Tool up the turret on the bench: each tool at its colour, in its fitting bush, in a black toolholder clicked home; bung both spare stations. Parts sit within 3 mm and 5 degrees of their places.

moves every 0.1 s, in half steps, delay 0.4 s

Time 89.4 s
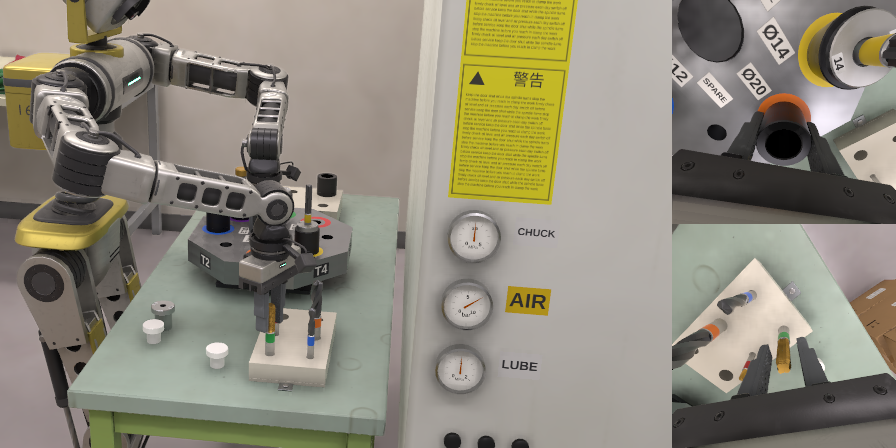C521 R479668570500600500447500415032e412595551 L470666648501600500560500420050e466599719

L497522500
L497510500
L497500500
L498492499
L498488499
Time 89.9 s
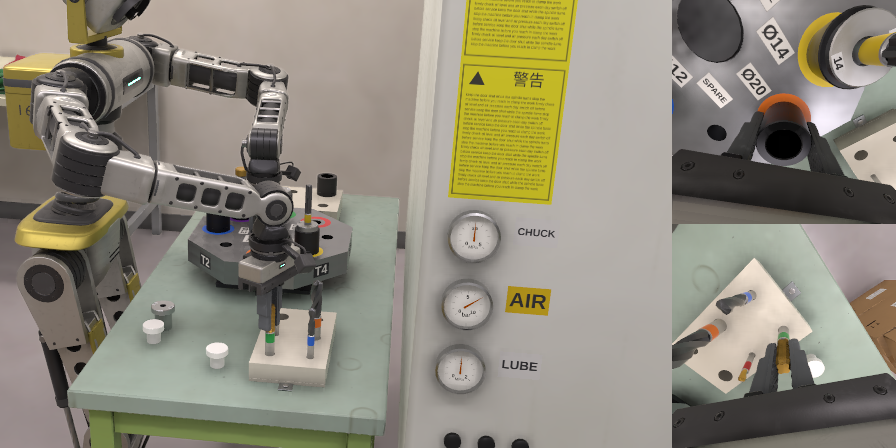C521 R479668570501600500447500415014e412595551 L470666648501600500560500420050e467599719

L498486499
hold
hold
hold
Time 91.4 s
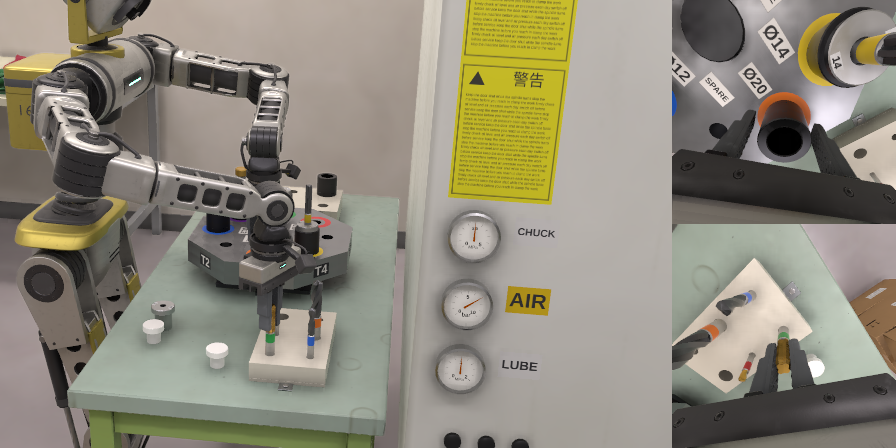C521 R479668569500600500447500415014e412595551 L470666648500600500560500420068e467598719

L500448500499500502463
L502466501
L500486500
L501498498
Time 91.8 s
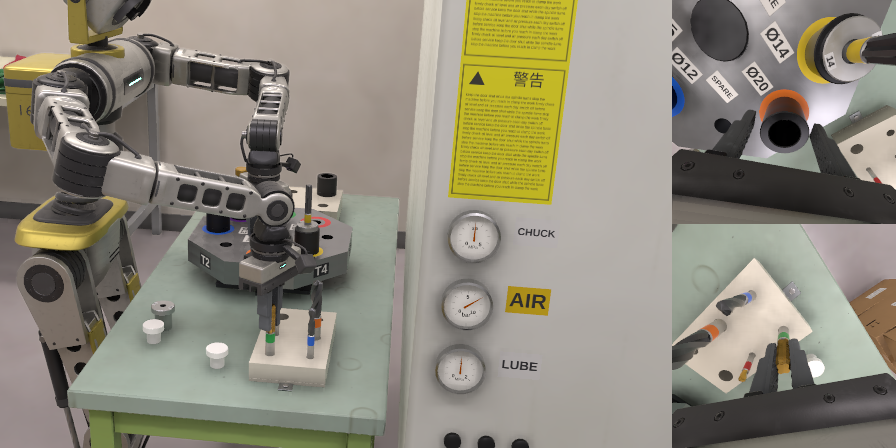C521 R479668569500600500447500415014e412595551 L470659648500600500560500420068e467594720

L501504498
L500512500
L500518500
L500522500
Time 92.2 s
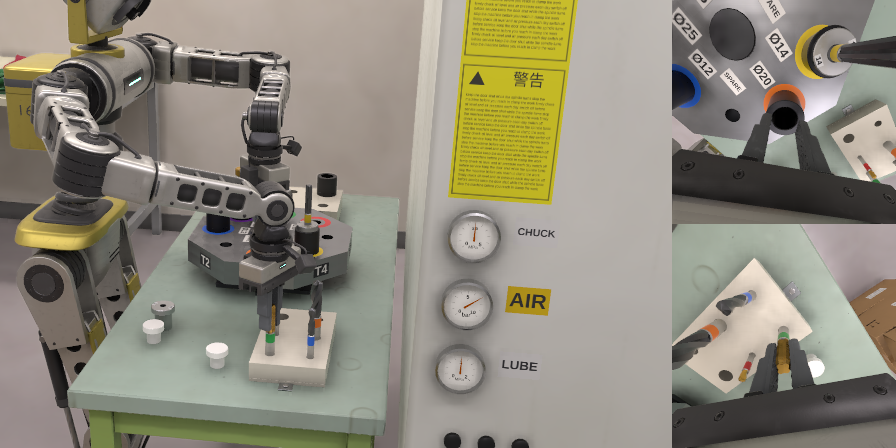C521 R479668569500600500447500415014e412595551 L470653648500600499560499420031e467592720

L500526500
L500532500
L501544498
R503502500 L501546498
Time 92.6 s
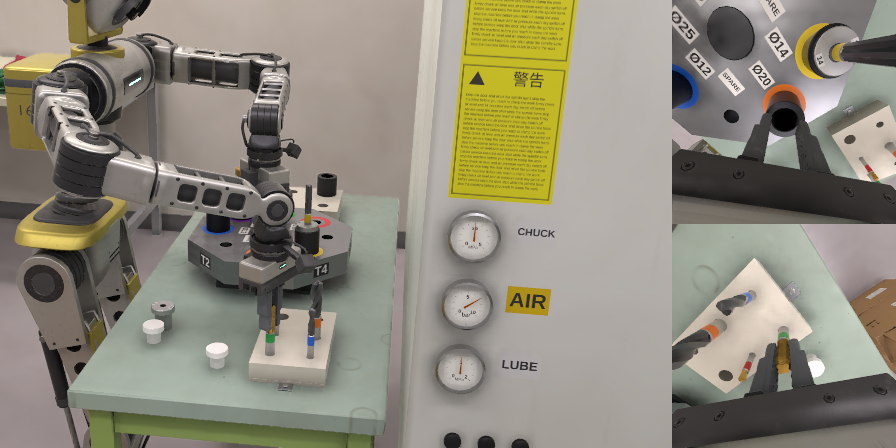C521 R479668569500600500447500415014e412595551 L470656648500600499560500420031e467593720

L500542500
L500526500
L500510500
L500498500
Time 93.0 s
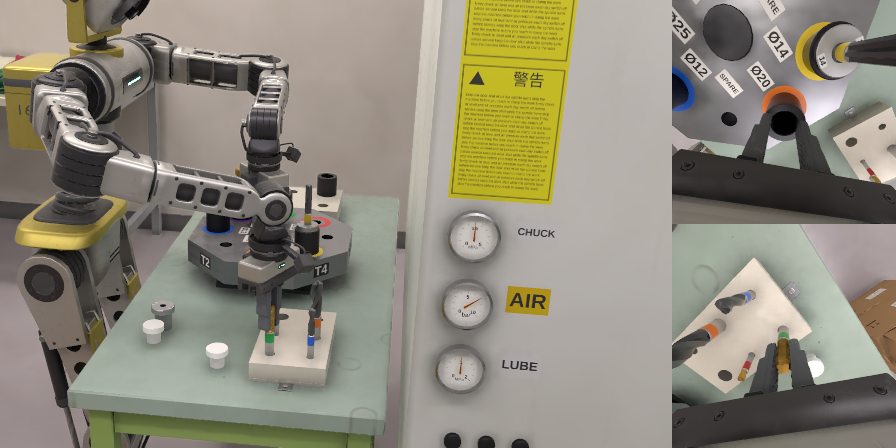C521 R479668570501600500447500415014e412595551 L470657648500600500560500420031e467594719

R503502500500500500500 L500490500500500500536
L500486500
L501488498
L501494498
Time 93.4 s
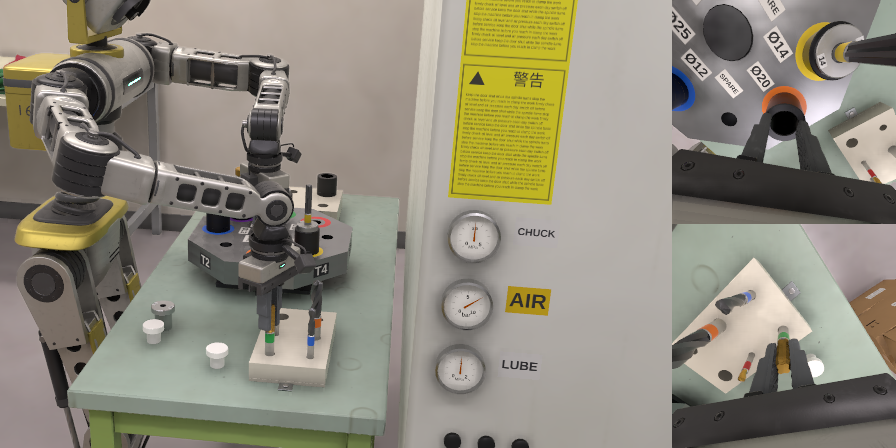C521 R479668569500600500447500415014e412595551 L470657648500600500560500420031e467594720

hold
L500504500
L500510500
L500520500
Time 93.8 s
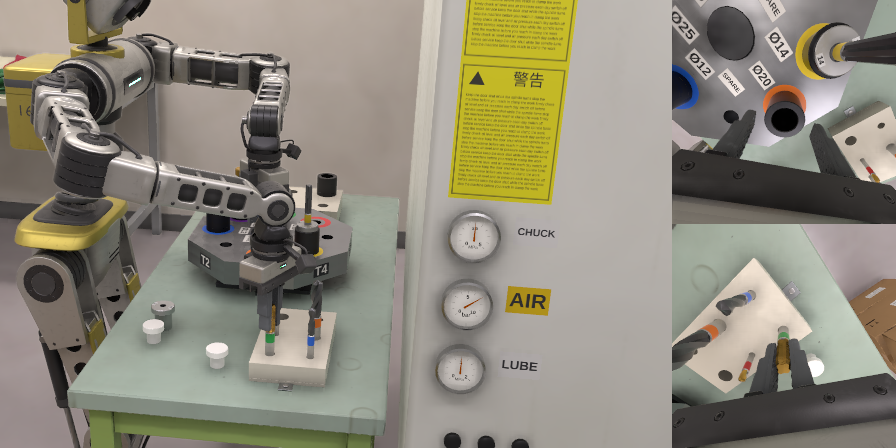C521 R479668569500600500447500415014e412595551 L470655648500600500560500420067e467592720

L500528500
L500532500
L500528500
L500518500
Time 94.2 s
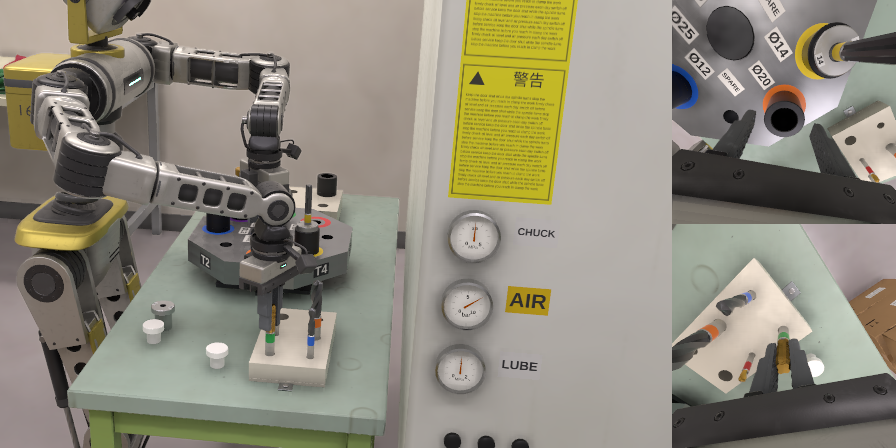C521 R479668569500600500447500415014e412595551 L470656648500600500560500420067e467593720

hold
hold
L501500498500500500460
L501500498500500500460
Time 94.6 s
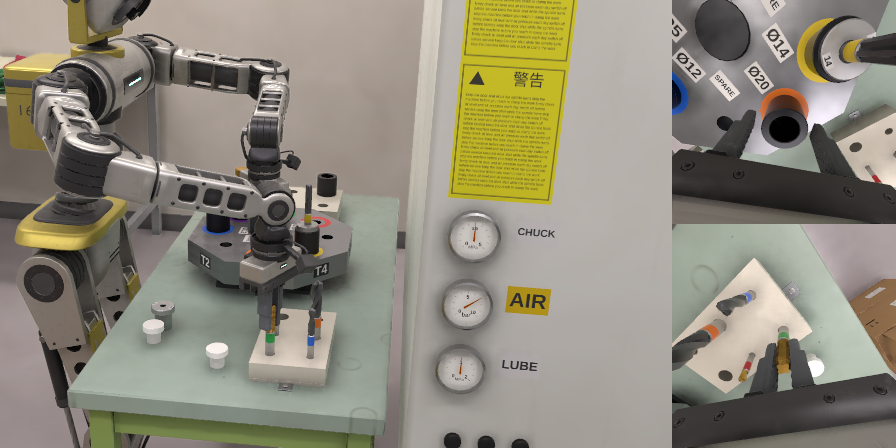C521 R479668569500600500447500415014e412595551 L470662648500600500560500420067e467596719

L500500500500500500460
L500500500500500500490
L500500500500500500490
L500500500500500500490
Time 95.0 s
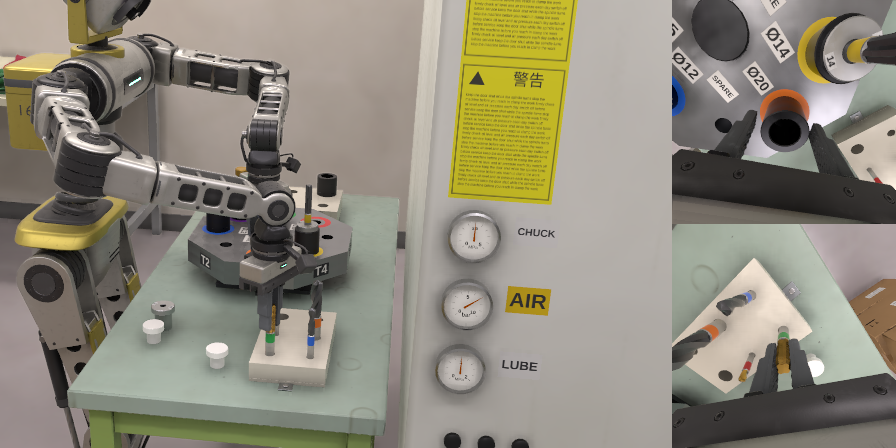C521 R479668569500600500447500415014e412595551 L470662648500600500560500420049e467596719

hold
L500494500
L500488500
L500486500
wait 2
R500484500 L500492500500500500518
R500462500 L500496500
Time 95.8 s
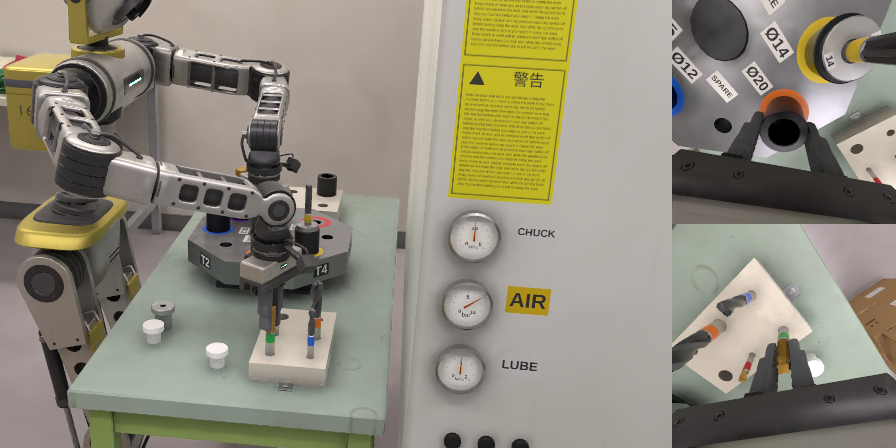C521 R479668569499600500447500415014e412595551 L470662648500600500560500420050e467596719

R500436500
R500420503 L500500503
R500406516 L500482500
R498402532 L500462503
R498412554 L504452521
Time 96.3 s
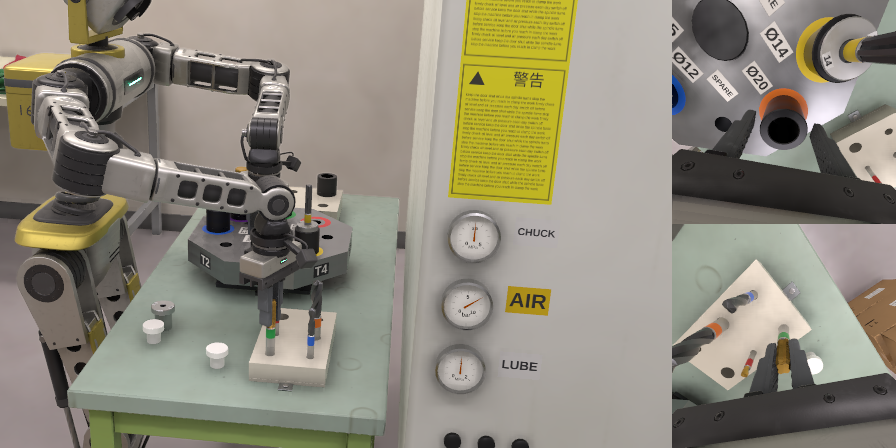C521 R479663570500600500447500415014e411593550 L470661648500600500560500420068e467596719

R499426576e526474513 L512450543
R499440591e536474518 L520462572
R496452599e543478523 L524476593
R498462603e546478529 L525488604
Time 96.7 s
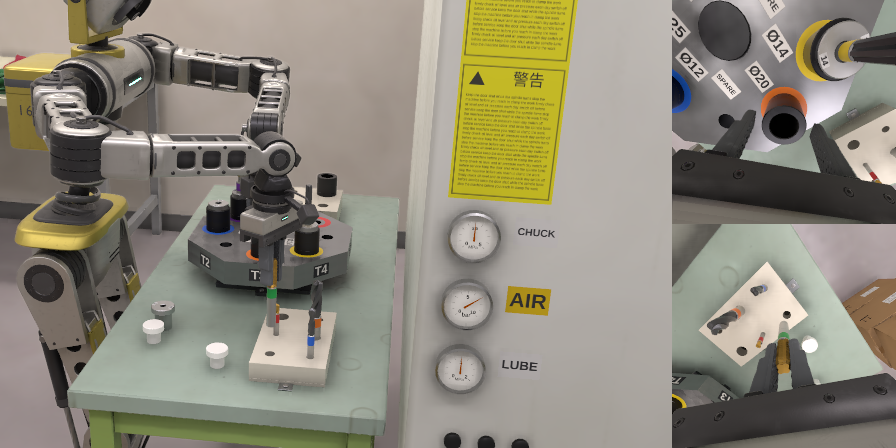C521 R479643574500600500447500415014e411588550 L470656649500600500560500420068e467592722

R498470606 L525492607e484488597
R497476607 L525498607
R497478607 L527500605
R497484607 L527504605
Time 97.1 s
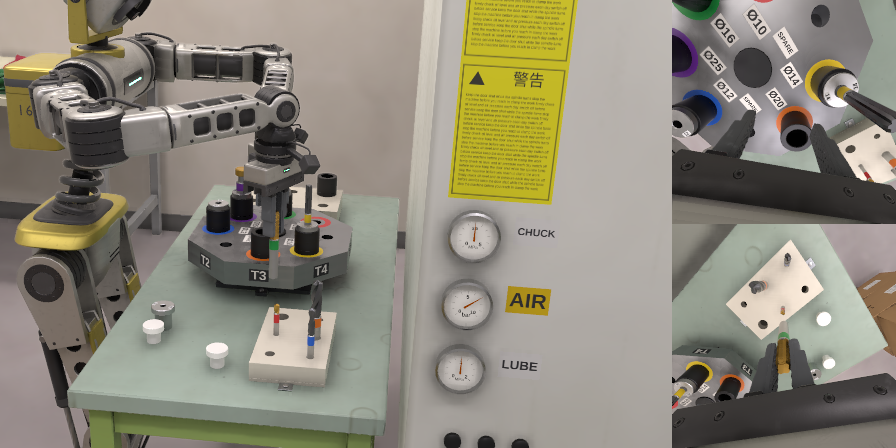C521 R479631594500600500447500415014e420582555 L475649665500600500560500420068e467589740

R497486607 L527504605
R496490609 L525506607
R497490610 L525508607
R497494610 L527510605
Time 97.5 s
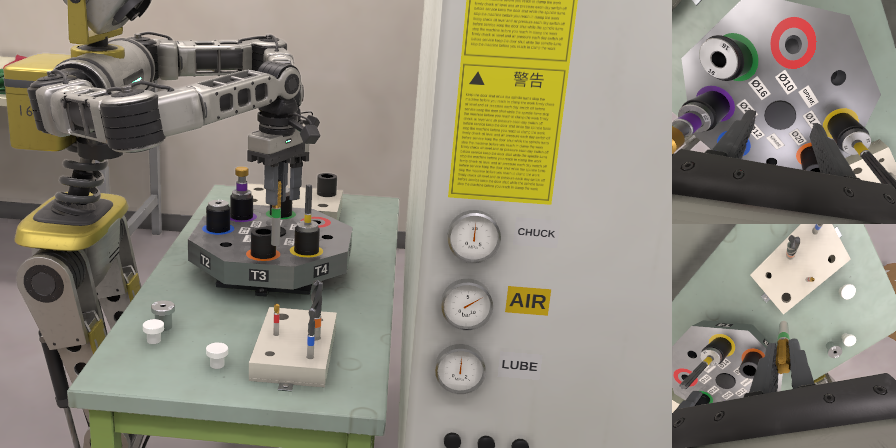C521 R478626619500600500447500415014e432579564 L481649691500600500560500420068e461588760

R497496610 L527510605
R496498609 L527512605
R496500609 L525514604e454498545
R499500608 L525514604
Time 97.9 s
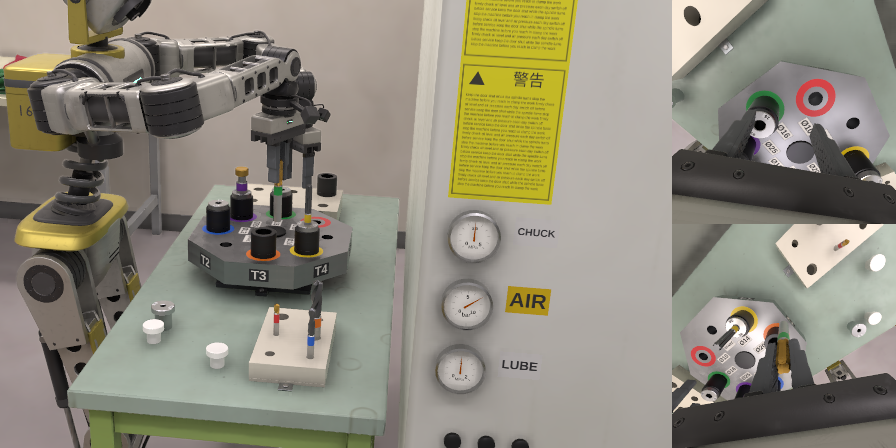C521 R477624640500600500447500415014e444576579 L486650710500600500560500420068e451589776

R499502608 L525516604
R497504610 L525520604
R497506610 L526520602
R497506607 L526520602
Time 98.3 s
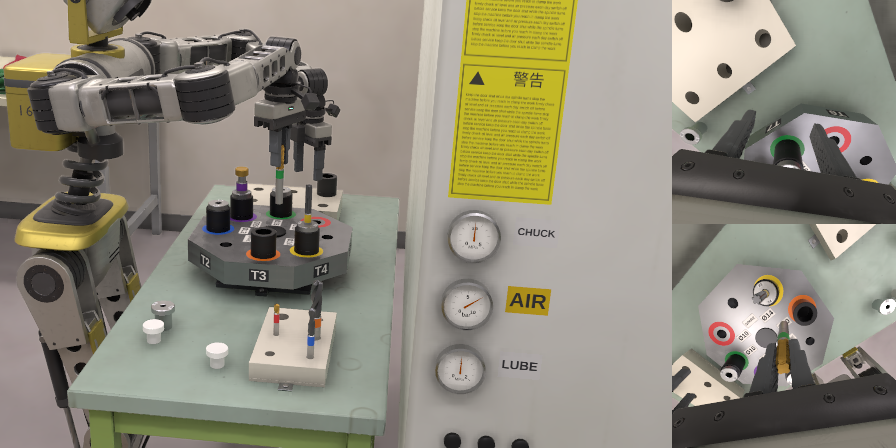C521 R477624664500600500447500415014e452575599 L491652733500600500560500420068e441589786

R497508604 L526522599
R498508593 L522524589
R498506577 L518520570
R498504547 L511514544
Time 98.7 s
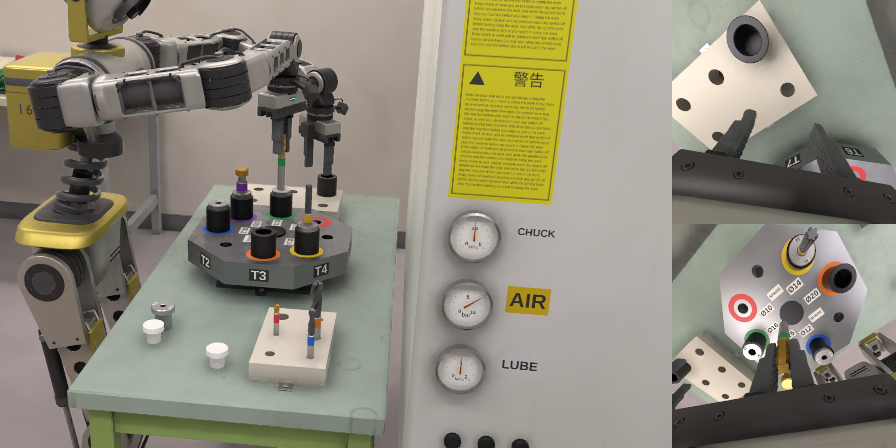C521 R476625687500600500447499415014e455575621 L497657755500600500560500420068e435591791

R499502524 L505506522
R501500508 L503502510
hold
hold
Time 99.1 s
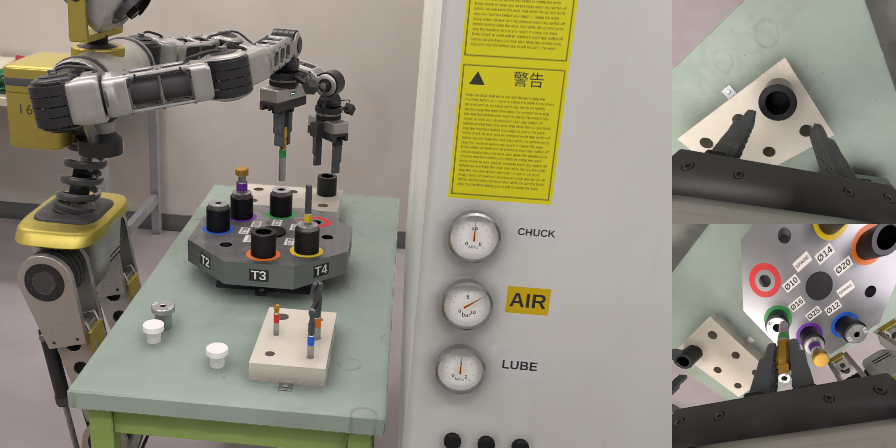C521 R476627706500600500447500415014e453576638 L501661773500600500560500420068e433592792

hold
R498514499 L500514497
R498530499 L498530496
R500536500 L498548499
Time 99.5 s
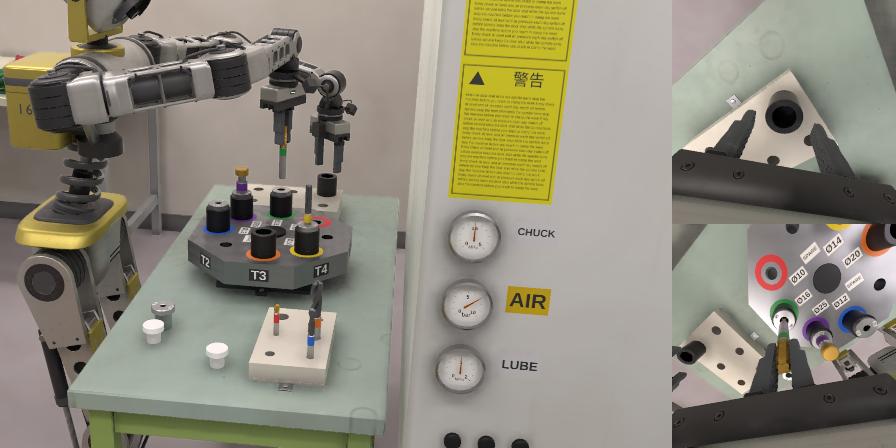C521 R476627708500600500447500415014e452576639 L502662775500600500560500420068e433592792

R500534500 L500556500
R500532500 L500550500
R500532500 L500534500
R500540500 L500518500
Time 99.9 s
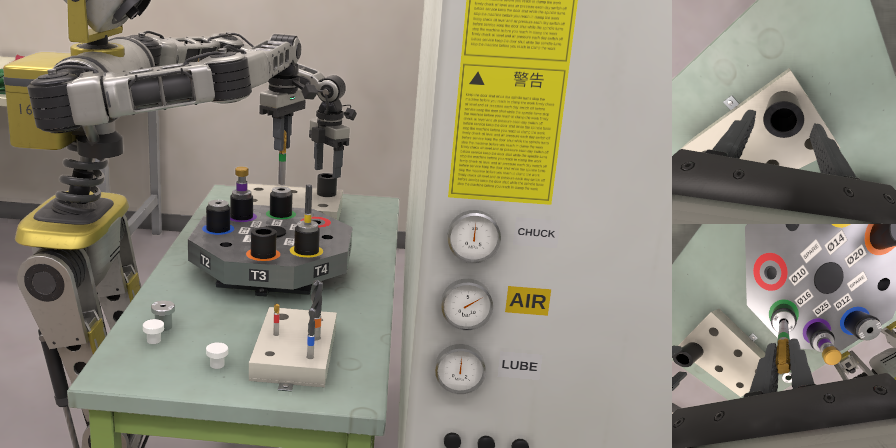C521 R476632708500600500447500415014e453579639 L502668774500600500560500420068e434594791

R500546500 L500508500500500500460
R500540500 L500502500500500500460
R500530500 L500500500500500500460
R500516500 L500500500500500500490
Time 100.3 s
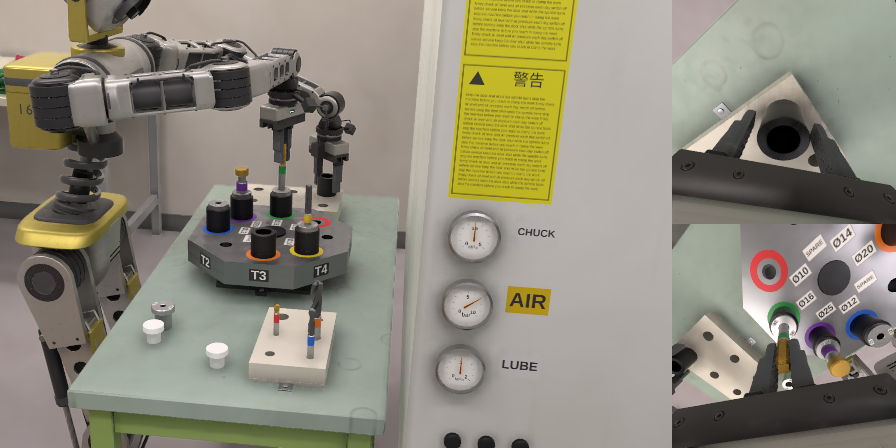C521 R476640708500600500447500415014e453583639 L502676774500600500560500420068e435597790

L500500500500500500490
L500500500500500500490
hold
hold
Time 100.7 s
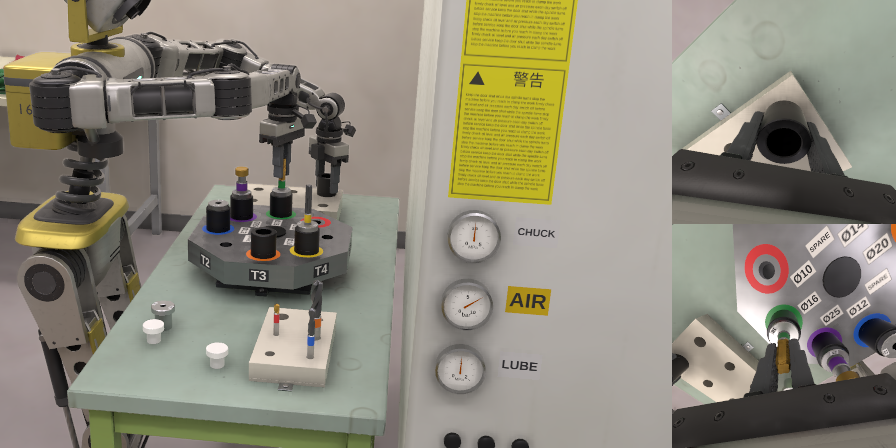C521 R475646708500600500447500415014e453586639 L502676774500600500560500420050e436597790

hold
R500504500500500500517 L500492500
L500480500
R500500500 L503460500e495480506
R498492499e500492500 L501442498e494474508
R498474499 L500434500
R498454499 L500436497
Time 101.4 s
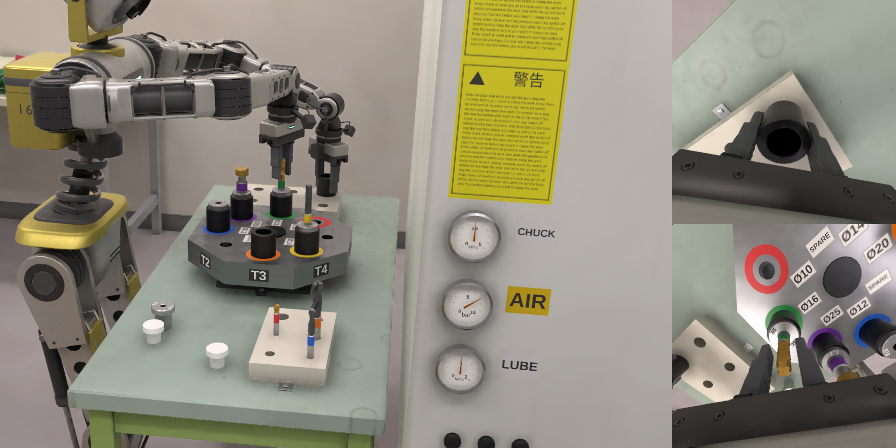C521 R476647708500600500447500415031e453586639 L502674774500600500560500420050e435597790

R498436496 L500444484
R494428488500500500528 L498452468
R481450460500502500500 L495462448
R466480427502504501500 L495468435
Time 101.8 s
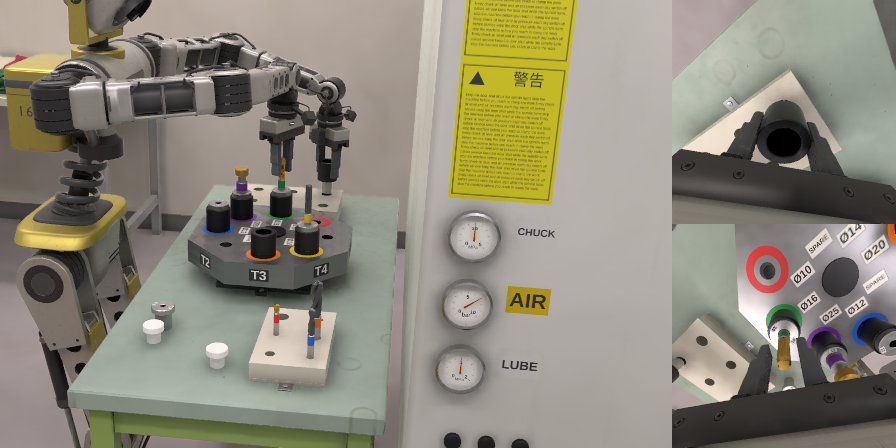C521 R475642708500600500447500415031e453583639 L502663774500600500560500420050e434592792

R456508407502506504500 L494474427
R452524399500508503500 L495478425
R451534398500508503500 L494482427
R451538400502510504500 L494482427
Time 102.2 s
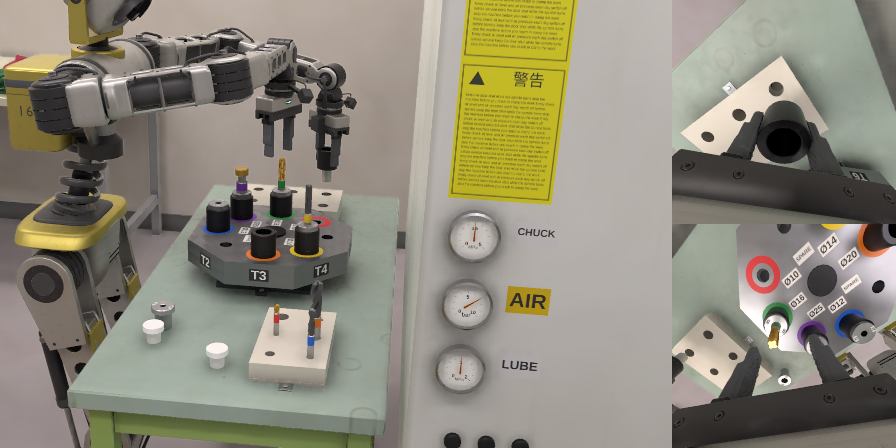C521 R472631700500600500446500416059e455577629 L501655765500600500560500420050e435590791

R451542400502510504500 L494484424
R451544400502510504500 L494486424e527490475
R452546403502510504500 L494488427e531492474
R454546403502512504500 L494490427e531494471
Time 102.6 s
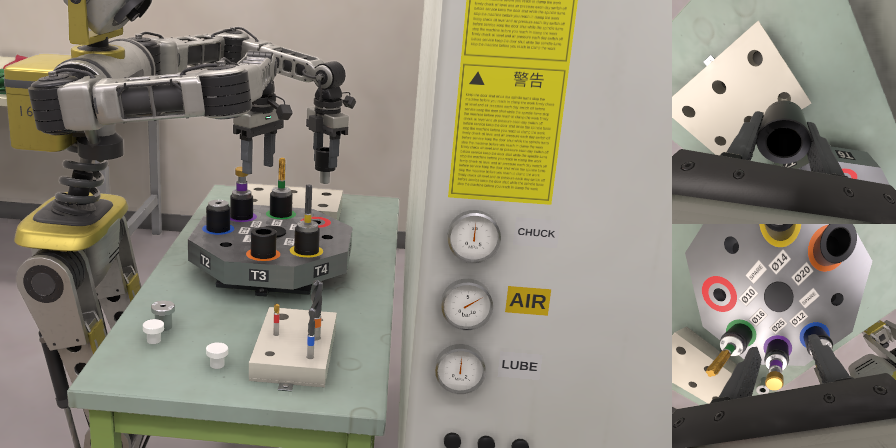C521 R462637678499600502441501419059e455579605 L500651749500600500560500420050e440589788

R454546403502512504500 L494492424e534498466
R453546404502510504500 L494490424e533496465
R453546404500510503500 L494492424e533494462
R455548406500510503500 L494494427
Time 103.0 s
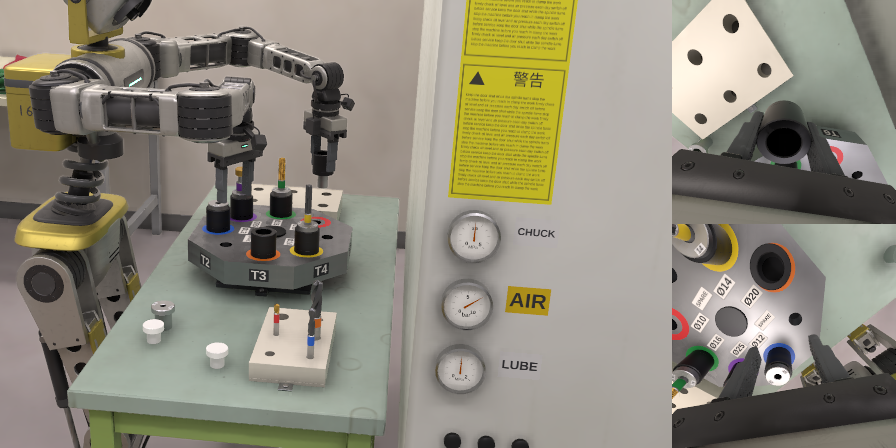C521 R452647657497600504435501424059e448585584 L498649733500600500560500420050e446588782

R455548406500508503500 L494496427
R455548406502508501500 L495496425
R455550406502508501500 L495500429
R456550407500508503500 L494502437
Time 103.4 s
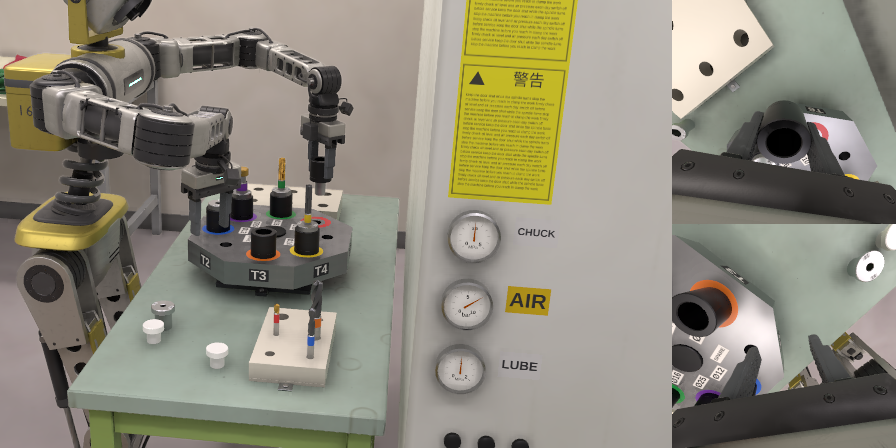C521 R442657637495600506429500430059e432590564 L497649716500600500560500420050e453588773

R460544415 L496504453
R466536430 L498504470
R478524454500502500500 L498502483
R489514476 L499500492
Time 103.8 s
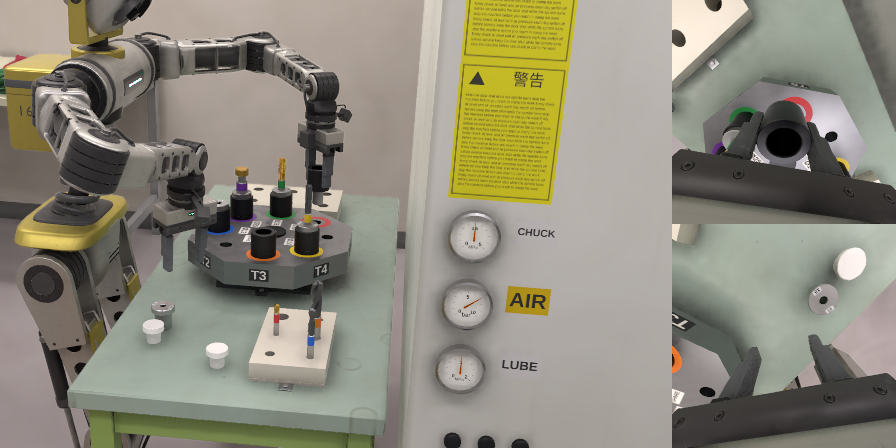C521 R432668617494600508425500434059e408594549 L496649701500600500560500420050e460588763

R496506489
L498498499
hold
hold
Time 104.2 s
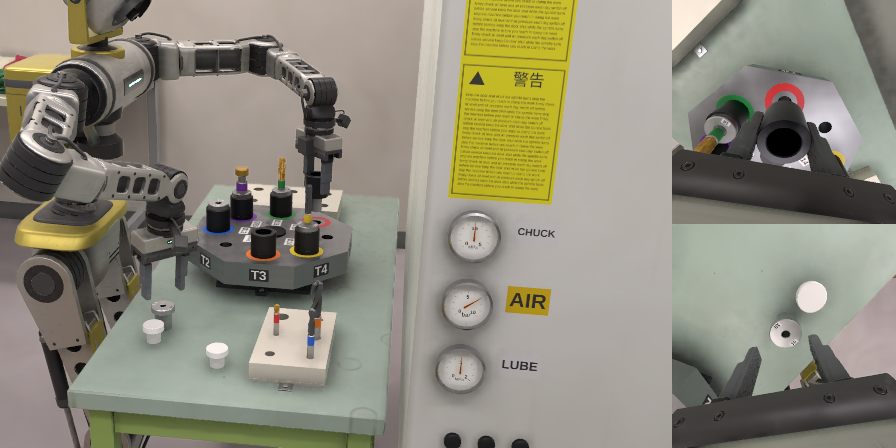C521 R427674606494599508424500435059e394594545 L496650697500600500560500420050e461589760

R502506501 L500514500
R500514503 L500530500
R499522502 L502536501
R499526502e516500502 L502530501
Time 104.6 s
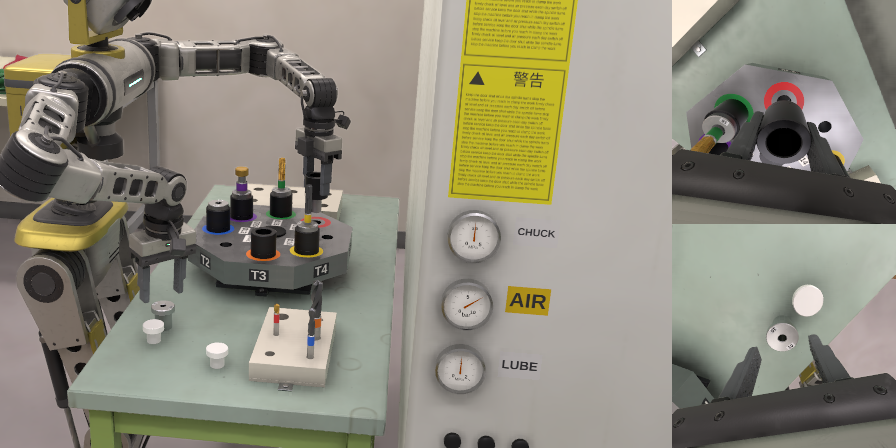C521 R427674606493600508424500435059e393594545 L496651697500600500560500420050e461589760

R499524502e516500502 L499532502
R500516500 L498536499
R500510500 L498538499
R500504500500500500460 L500534500
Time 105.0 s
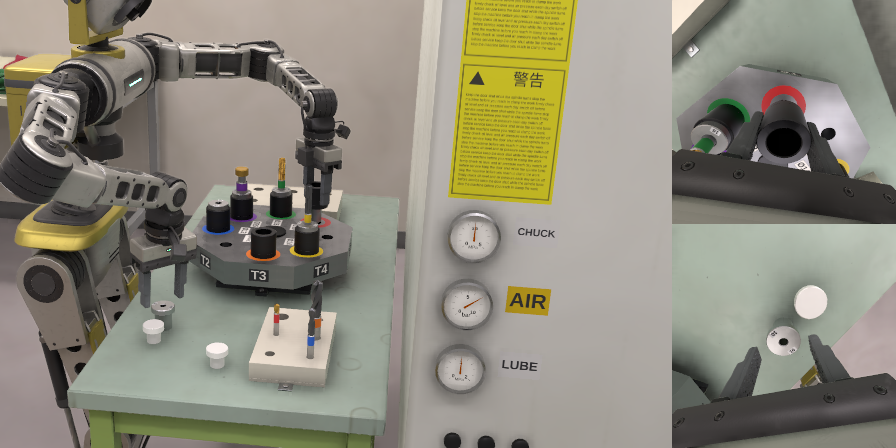C521 R427678606493599508424500435059e396595545 L496658697500600500560500420050e461593759

R500502500500500500460 L500530500
R500502500500500500460 L498530499
R501502498500498500490 L498532499
R503502500500500500490 L497528500
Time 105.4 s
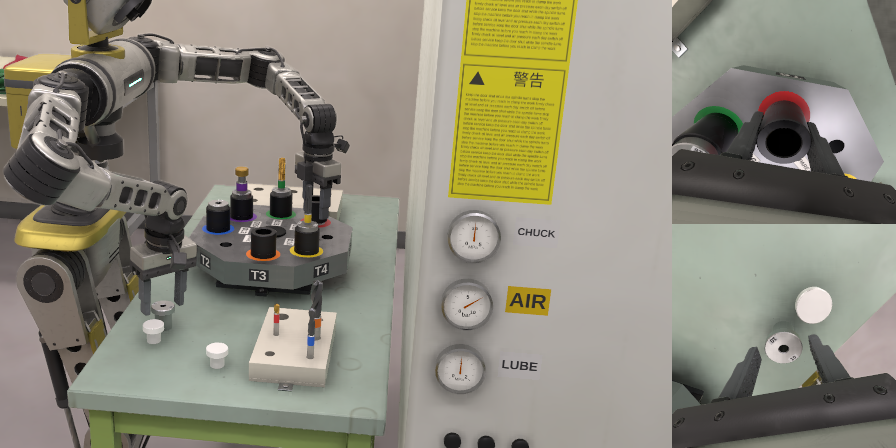C521 R427681606493600507424500435058e397595546 L496666697500600500560500420050e462596758

R503502500500500500490 L497520500
L497506500
L498496499
L498490499
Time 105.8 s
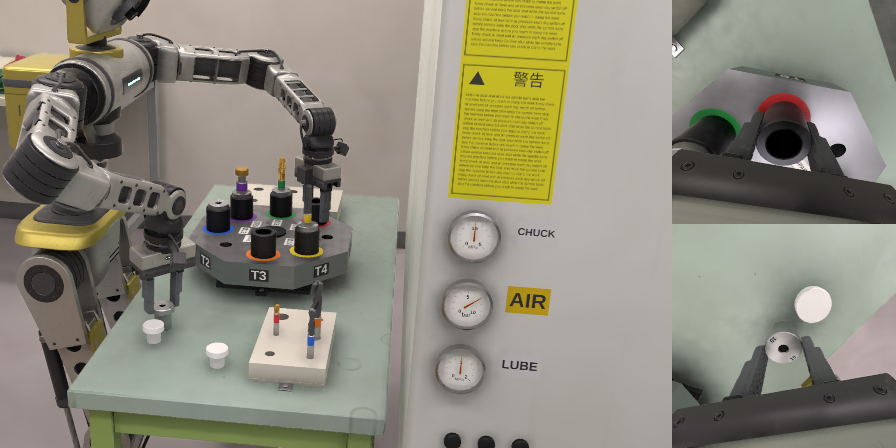C521 R426681606494600507424500435043e397595546 L496666697501600500560500420050e462597758

L498488499
hold
hold
hold
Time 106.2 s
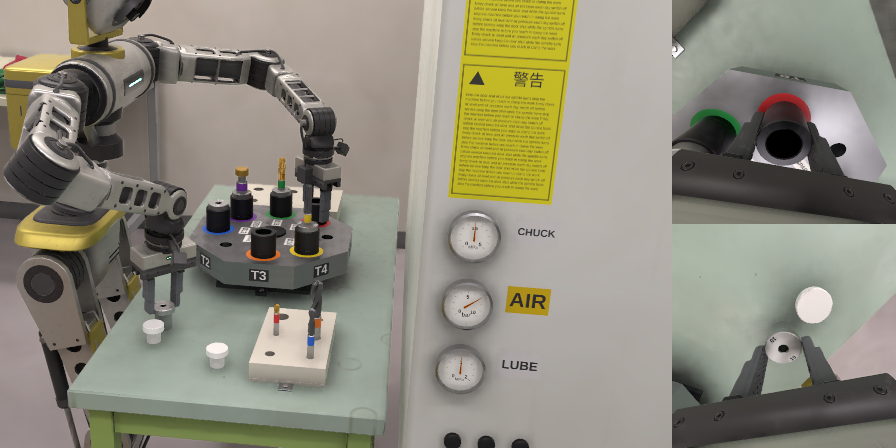C521 R427681606494600507425500434043e397595546 L496666697500600500560500420050e462597758

hold
hold
L498498499500500500518
L498500499
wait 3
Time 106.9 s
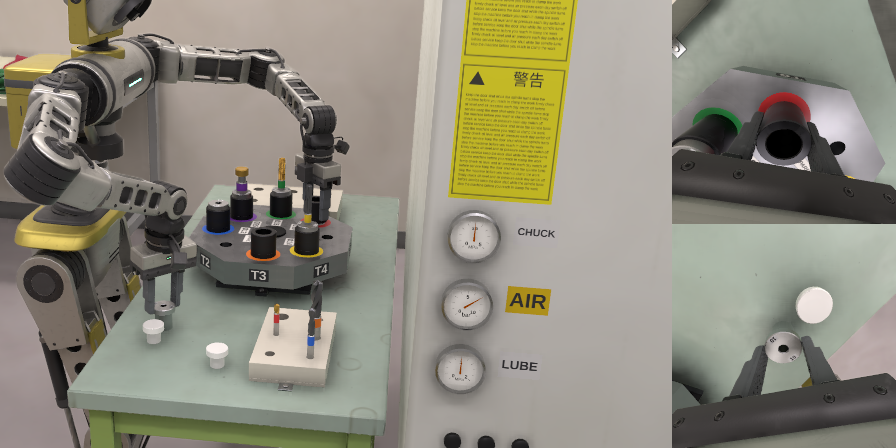C521 R427681606494600507425500434043e397595546 L496665697500600500560500420050e461596758

hold
hold
hold
hold
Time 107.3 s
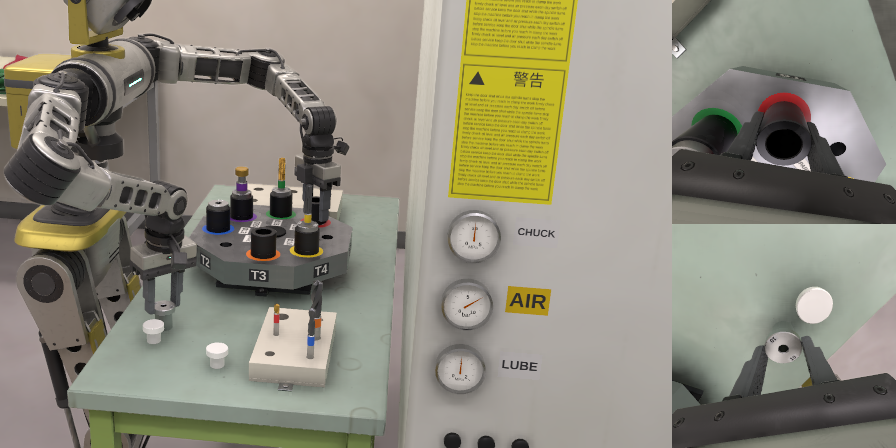C521 R427681606494600507425500434043e397595546 L496666697500600501560500420054e462596758

hold
L500488500
L500466500
L500448500
L502446501e498468509
L502456501500500500463
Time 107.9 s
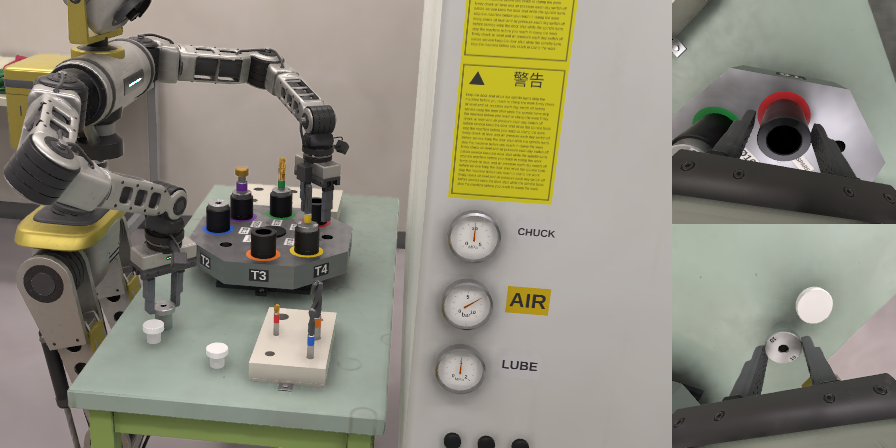C521 R427681606494600507425500434043e397595546 L496665697500600500560500420068e461596759

L500476500
hold
hold
L501508498
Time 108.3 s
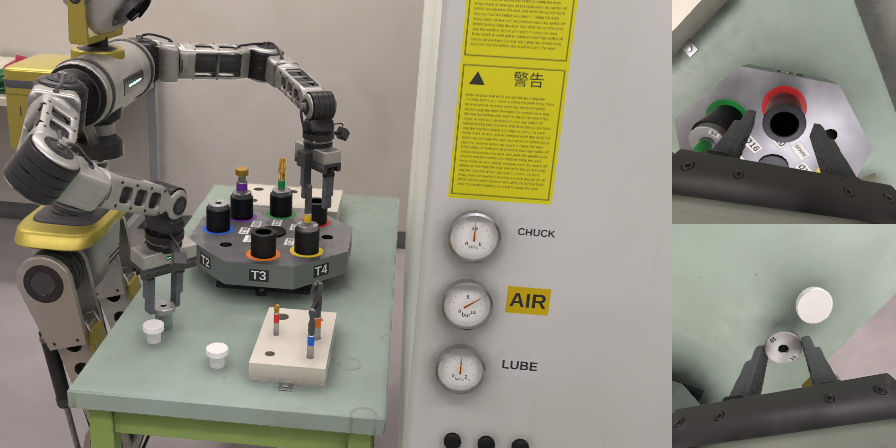C521 R427681606494600507425500434043e397596546 L496655697500600500560500420067e461590760

L500516500
L500520500
L500524500
L500528500
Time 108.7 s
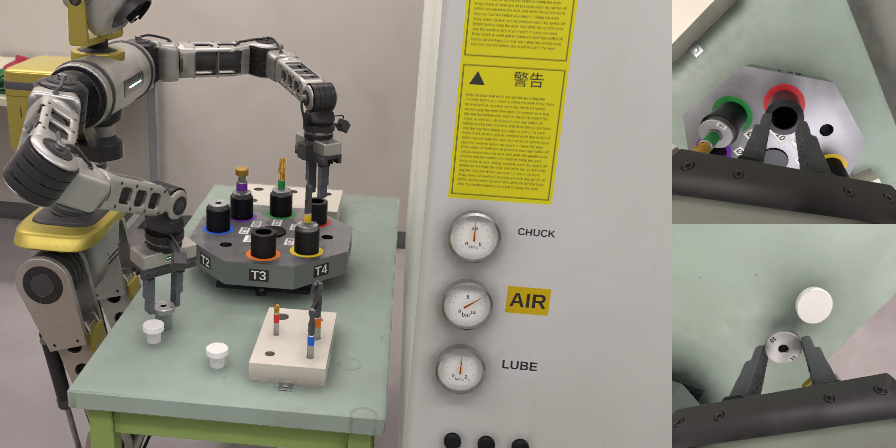C521 R427681606494600507425500434043e397596546 L496653697500600500560500420031e461590759

L500538500
L500546500499500502500
hold
L500536500
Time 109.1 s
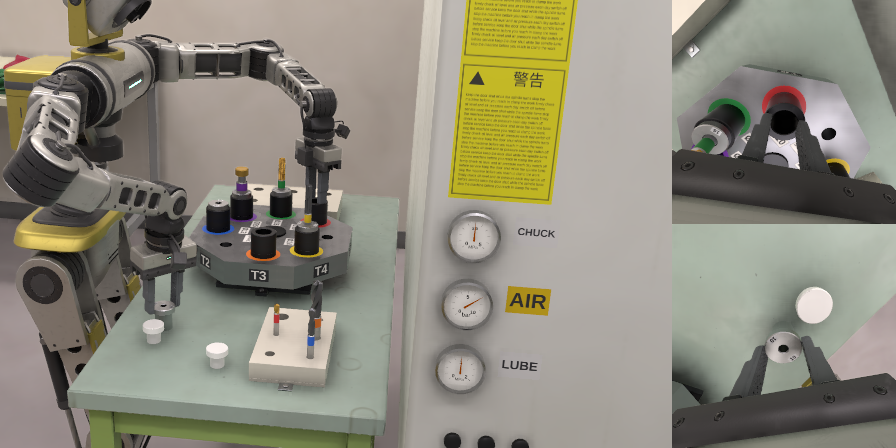C521 R427681606494600507425500434043e397596546 L496657697500600500560500420031e462592759

L500518500
L500504500
L500494500
L500488500500500500537
